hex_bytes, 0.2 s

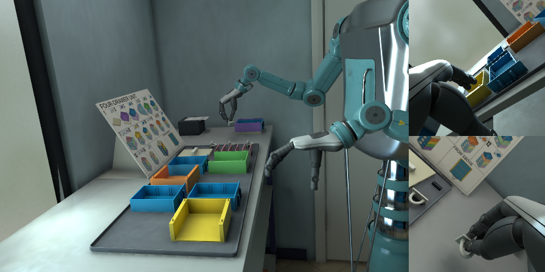R 83 282 1448, -2 100 1, -97 -2 24, 0, tips 16 41 124, 23 53 126, 5 55 125. L 180 302 746, -42 91 1, 91 42 -2, 96, tips 15 12 123, 21 -106 124, 4 -106 125. Base. Camera 1184, -2 23 97, 100 9 0

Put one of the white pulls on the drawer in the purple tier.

64D6797B17F27FD832FFF800800800800800800800800800800800800800800800000800800800800800800800800800800800800
